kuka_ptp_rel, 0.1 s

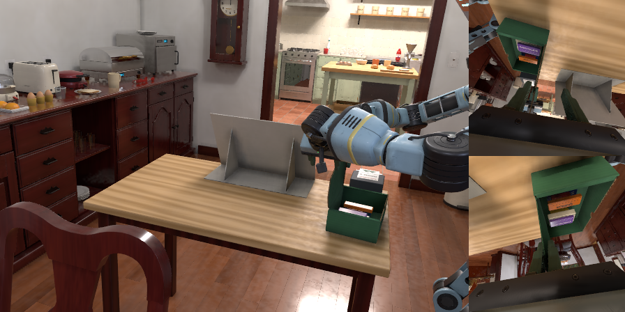R joints 70 33 -61 100 84 -61 144, 483 -29 171, 4 71 -71, -100 5 0, 7. L joints 86 52 -68 87 116 -72 114, 525 214 238, -3 -70 -71, 100 -5 0, 59. Torso joints 460. Base. Camera 384 1361 619, 33 -89 -32, -93 -36 5

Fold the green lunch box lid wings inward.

R: PTP_REL {A1 0.00, A2 0.04, A3 -0.01, A4 0.18, A5 -0.09, A6 0.01, A7 0.15}
R: GRIP(0.0)
L: PTP_REL {A1 -2.01, A2 -1.75, A3 -0.23, A4 -2.35, A5 -0.97, A6 1.34, A7 -2.12}
